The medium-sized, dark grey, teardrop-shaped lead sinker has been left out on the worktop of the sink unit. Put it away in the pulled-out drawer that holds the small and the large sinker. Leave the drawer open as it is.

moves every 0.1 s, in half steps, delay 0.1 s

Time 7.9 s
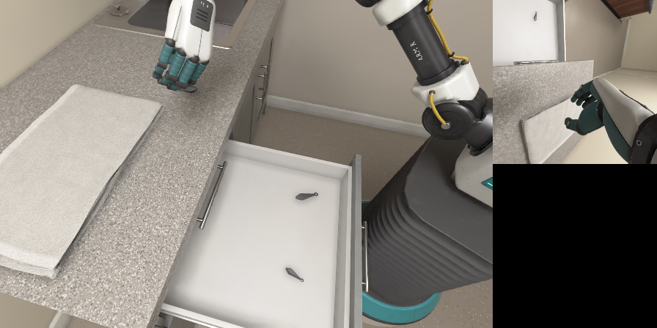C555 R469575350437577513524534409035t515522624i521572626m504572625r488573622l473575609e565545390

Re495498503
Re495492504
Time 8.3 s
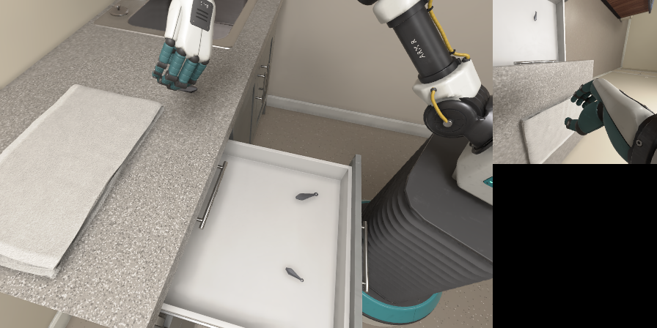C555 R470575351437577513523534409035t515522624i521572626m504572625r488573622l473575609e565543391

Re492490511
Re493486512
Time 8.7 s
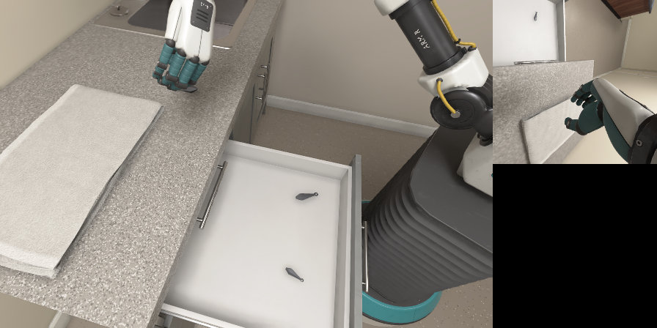C555 R469576350437577513524534409035t515522624i521572626m504572625r488573622l473575609e565541394

Re494484514
Re492482515
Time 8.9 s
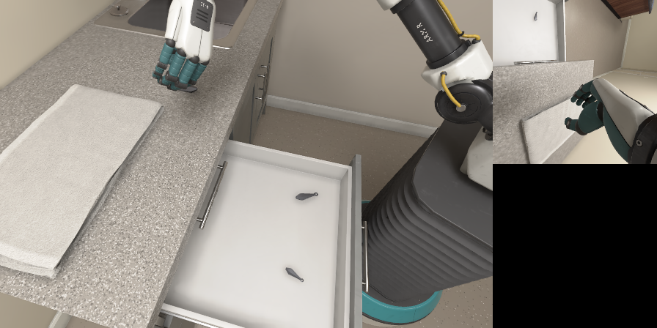C555 R469576350437577513523534409035t515522624i521572626m504572625r488573622l473575609e565539395

Re492480515
Re492478515
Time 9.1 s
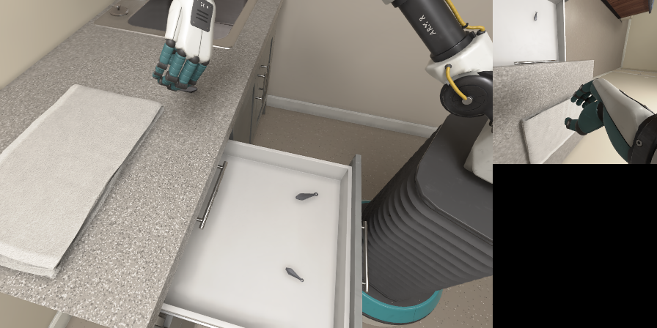C555 R469575350437577513524534409035t515522624i521572626m504572625r488573622l473575609e564537397

R504500500e492478515
Re492478515
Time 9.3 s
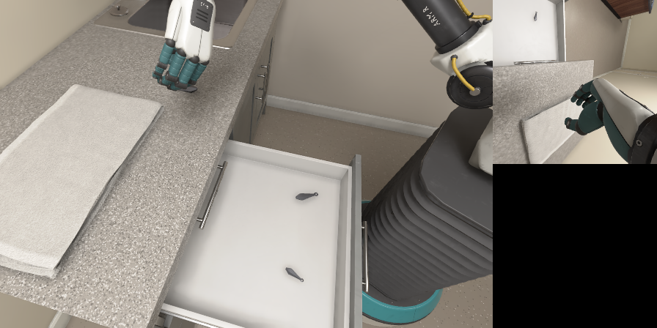C555 R469576350437577513524534409035t515522624i521572626m504572625r488573622l473575609e564535399

Re491476513
Re493474512
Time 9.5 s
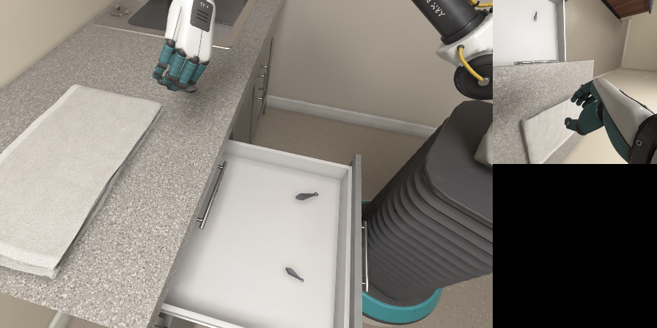C555 R469576350437577513524534409035t515522624i521572626m504572625r488573622l473575609e563532400

Re495474512
R504498500e494474510
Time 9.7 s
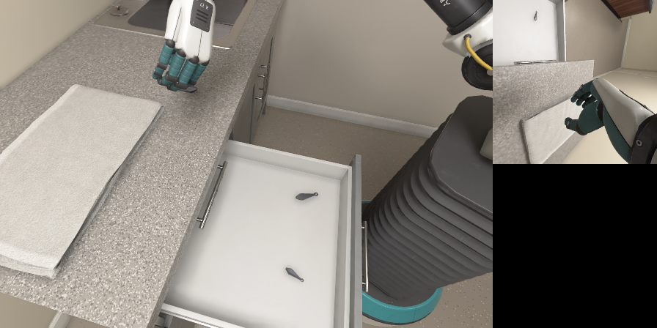C555 R469576350437577513524534409035t515522624i521572626m504572625r488573622l473575609e563529401

Re495472507
Re494470505
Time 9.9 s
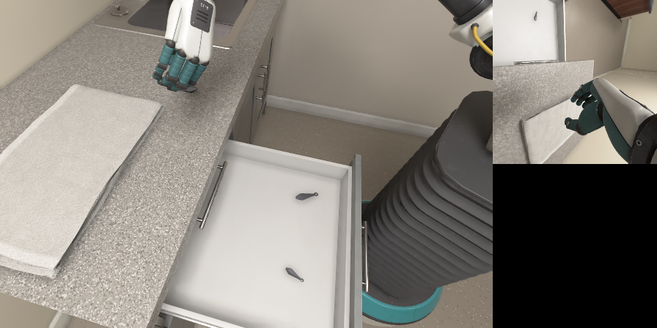C555 R469576350437577513524534409035t515522624i521572626m504572625r488573622l473575609e562526402

Re495468504
Re495466503
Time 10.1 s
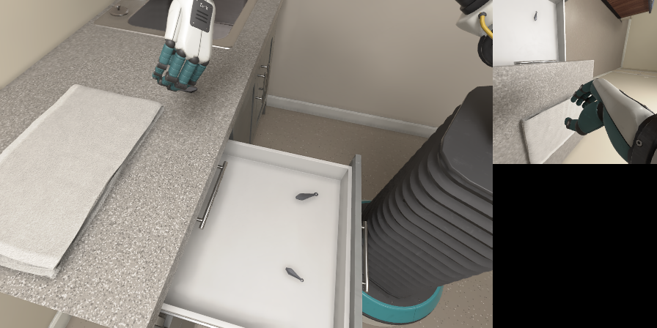C555 R469576350437577513524534409035t515522624i521572626m504572625r488573622l473575609e562523403

Re494464501
Re496464500
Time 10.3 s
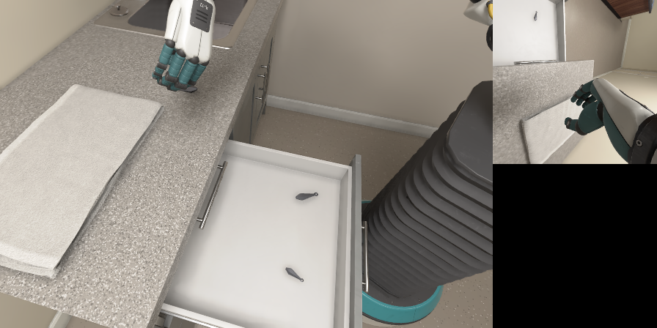C555 R469576350437577513524534409035t515522624i521572626m504572625r488573622l473575609e562519403

R504496500e495462498
Re496460495
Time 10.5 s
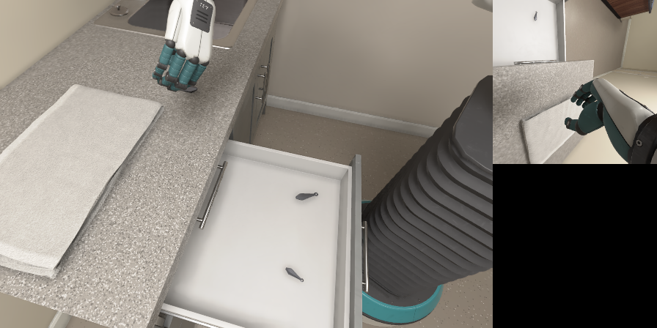C555 R469576350437577513524534409035t515522624i521572626m504572625r488573622l473575609e561516403

Re494458492
Re493458490
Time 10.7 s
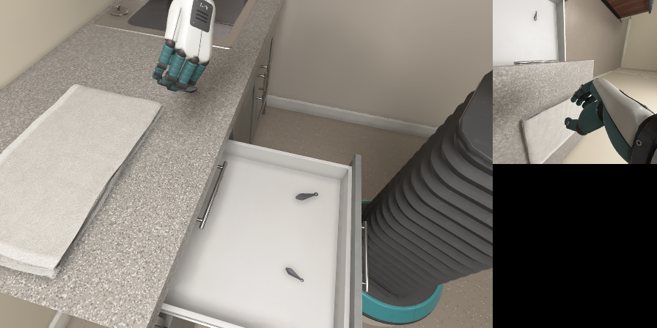C555 R469576350437577513524534409035t515522624i521572626m504572625r488573622l473575609e561512402

Re492456488
Re491456486
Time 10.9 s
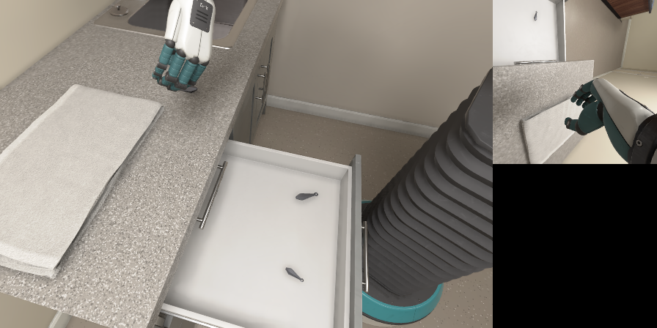C555 R469576350437577513524534409035t515522624i521572626m504572625r488573622l473575609e560507401

Re492456484
Re491456482
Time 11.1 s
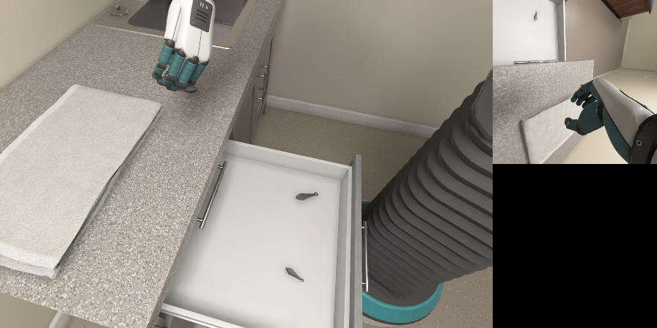C555 R469576350437577513524534409035t515522624i521572626m504572625r488573622l473575609e559503399

Re490456480
R507494501e490460480
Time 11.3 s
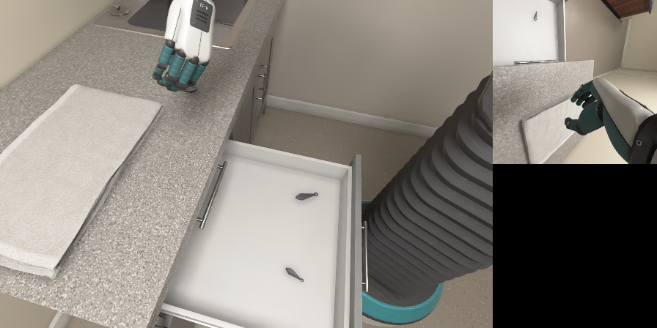C555 R469576350437577513524534409035t515522624i521572626m504572625r488573622l473575609e559498397

Re491468482
Re492474484
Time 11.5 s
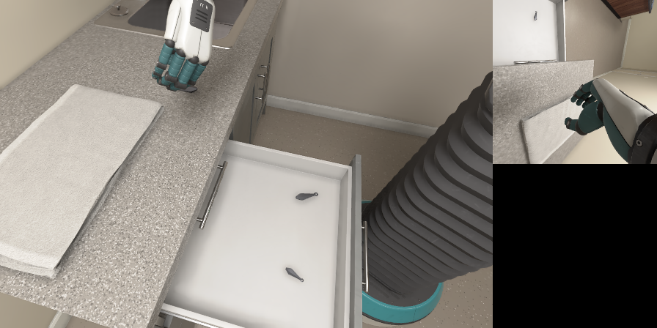C555 R469576351437577513524534409035t515522624i521572626m504572625r488573622l473575609e558494396

R504496500e494478483
R504494500e495482485
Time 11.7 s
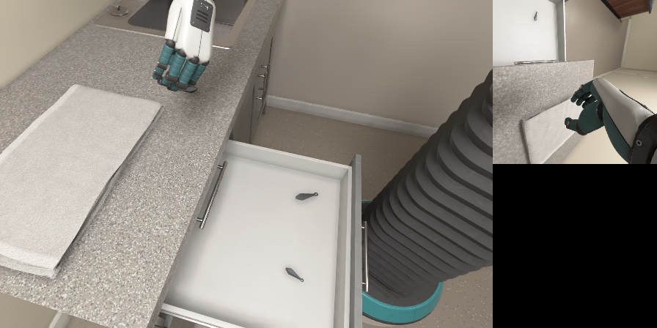C555 R469576350437577513524534409035t515522624i521572626m504572625r488573622l473575609e557492394

Re494486487
hold
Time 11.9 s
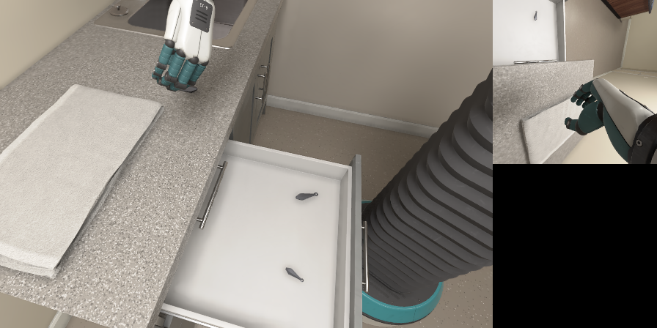C555 R469576351437577513524534409035t515522624i521572626m504572625r488573622l473575609e557490392

R506492499e496490493
Re497494495
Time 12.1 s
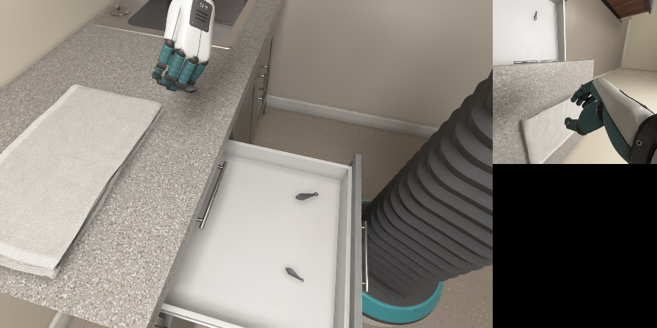C555 R469576350437577513524534409035t515522624i521572626m504572625r488573622l473575609e556490392

hold
hold
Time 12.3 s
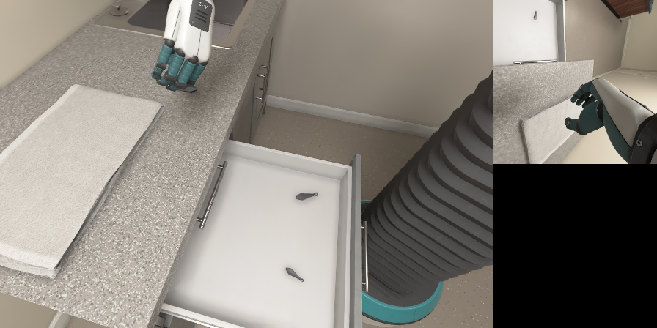C555 R469576350437577513524534409035t515522624i521572626m504572625r488573622l473575609e556488391

hold
hold
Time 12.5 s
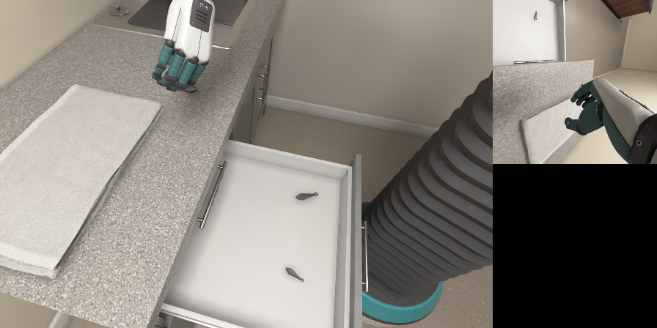C555 R469576350437577513524534409035t515522624i521572626m504572625r488573622l473575609e556489391

R498496519491500504500
R489498537482500509500
R479502557473502513500
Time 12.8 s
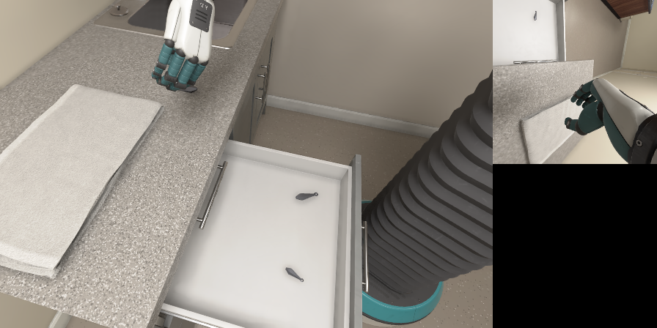C555 R468576352436576510523532408035t515522624i521572626m504572625r488573622l473575609e557492395

R477506567468504516500
R478516573465508515500
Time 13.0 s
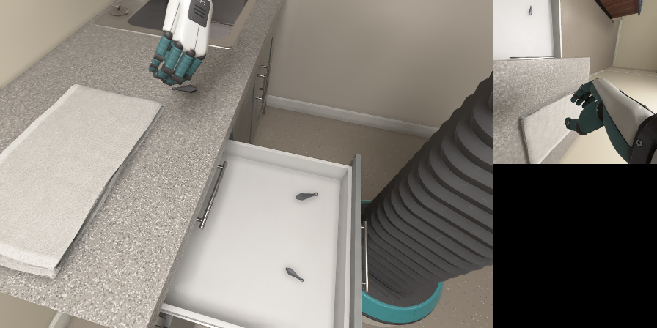C555 R465576357433574504521524405035t515522624i521572626m504572625r488573622l473575609e558498402

R480528574464512513500
R484542577465516510500
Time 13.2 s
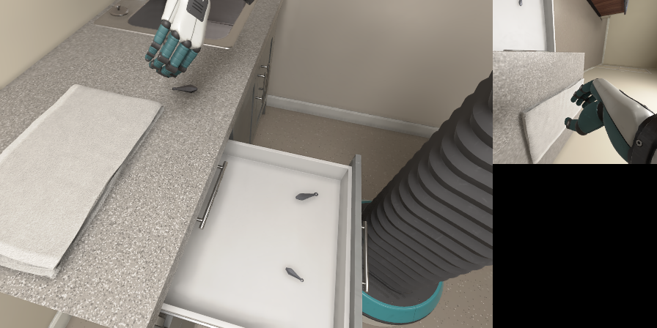C555 R462579364429571497518513402035t515522624i521572626m504572625r488573622l473575609e561508410

R491556578467522505500
R504568581469524495500
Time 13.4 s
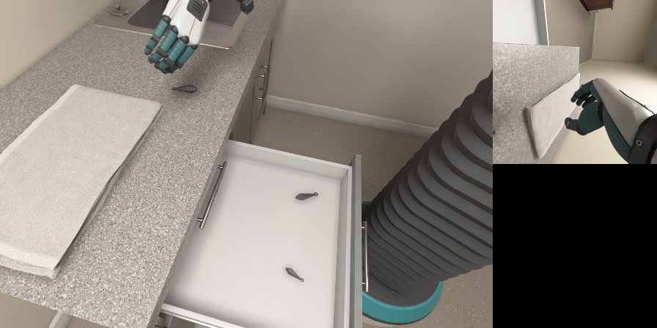C555 R460583371427568493512502401035t515522624i521572626m504572625r488573622l473575609e562517413

R514570578473524486500
R523564571478522482500
